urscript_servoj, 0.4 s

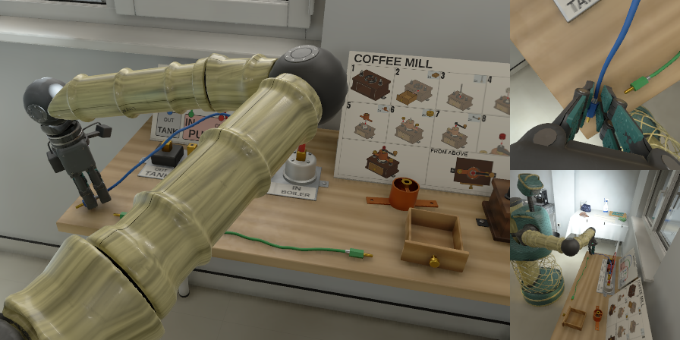R joints 106 35 74 119 91 85 140, 634 -66 33, 10 -15 -98, -85 -53 -1, 15. Torso joints 454. Camera -114 -459 619, 83 6 -55, 8 -100 1
servoj([1.8581, 0.6089, 1.2845, 2.0750, 1.5968, 1.4915, 2.4428])
rq_move(221)
set_torso([0.454])

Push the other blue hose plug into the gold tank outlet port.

servoj([1.9648, 0.5808, 1.2406, 2.1438, 1.4101, 1.5586, 2.3997])
rq_move(255)
